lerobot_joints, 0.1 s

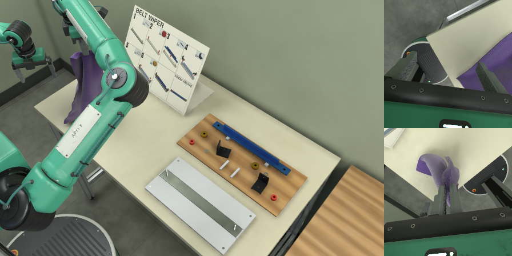R joints 117 5 -87 79 -65 99 -69, 531 92 333, 1 1 -100, -56 -83 -1, 8. L joints 92 72 -81 131 -82 98 -65, 419 320 144, 0 1 -100, 82 -57 -1, 110. Torso joints 589. Base. Camera 63 -837 1131, 45 42 -79, 67 -74 -1
{"right_j1.pos": 116.6, "right_j2.pos": 4.6, "right_j3.pos": -86.8, "right_j4.pos": 79.0, "right_j5.pos": -65.1, "right_j6.pos": 99.2, "right_j7.pos": -69.0, "right_grip.pos": 7, "left_j1.pos": 92.0, "left_j2.pos": 71.7, "left_j3.pos": -80.6, "left_j4.pos": 131.1, "left_j5.pos": -82.4, "left_j6.pos": 98.5, "left_j7.pos": -64.9, "left_grip.pos": 100, "t1.pos": 589.3, "forward.pos": 0.0, "left.pos": 0.0, "turn_left.pos": 0.0}

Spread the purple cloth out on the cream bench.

{"right_j1.pos": 113.9, "right_j2.pos": 11.9, "right_j3.pos": -88.0, "right_j4.pos": 88.6, "right_j5.pos": -67.0, "right_j6.pos": 96.8, "right_j7.pos": -67.2, "right_grip.pos": 5, "left_j1.pos": 92.0, "left_j2.pos": 71.8, "left_j3.pos": -80.5, "left_j4.pos": 131.1, "left_j5.pos": -82.4, "left_j6.pos": 98.5, "left_j7.pos": -64.9, "left_grip.pos": 100, "t1.pos": 589.3, "forward.pos": 0.0, "left.pos": -0.1, "turn_left.pos": 0.0}
